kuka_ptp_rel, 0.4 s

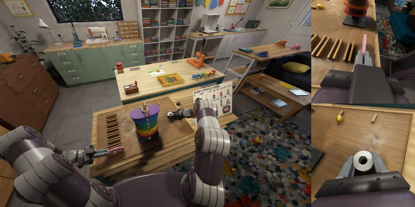R joints 21 45 37 67 -94 -44 -138, 600 -231 41, 56 52 -64, 68 -73 0, 51. L joints 50 47 23 102 -130 -68 7, 332 262 65, 20 -87 -45, -97 -23 1, 8. Torso joints 616. Base. Camera 24 -12 756, 71 -10 -69, -14 -99 0

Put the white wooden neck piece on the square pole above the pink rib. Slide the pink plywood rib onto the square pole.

R: PTP_REL {A1 2.52, A2 -12.68, A3 -0.47, A4 10.73, A5 -5.10, A6 0.02, A7 6.60}
R: GRIP(41.3)
L: PTP_REL {A1 0.01, A2 -7.22, A3 -1.63, A4 4.58, A5 -1.22, A6 -2.74, A7 3.46}
L: GRIP(0.0)
